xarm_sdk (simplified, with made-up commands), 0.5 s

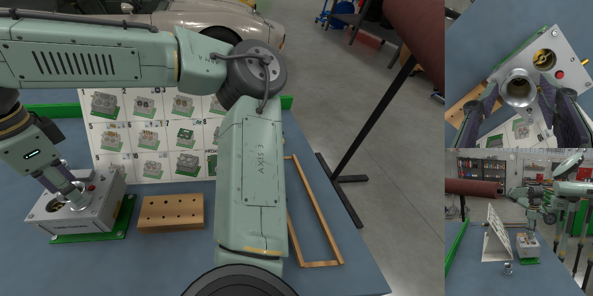R 370 348 1024, 0 0 -100, 38 93 0, 54. Base. Head 13 45. Camera 236 18 1334, 69 15 -70, 22 -98 0
arm.set_servo_cartesian([370.4, 347.9, 1024.2, -179.9, 0.1, 157.7])
arm.set_gripper_position(384)
base.move(0.0, 0.0, 0.0)
head.move(12.6, 44.8)

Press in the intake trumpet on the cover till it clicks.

arm.set_servo_cartesian([370.5, 348.0, 1023.0, -179.9, 0.0, 157.7])
arm.set_gripper_position(277)
base.move(-0.1, 0.1, 0.0)
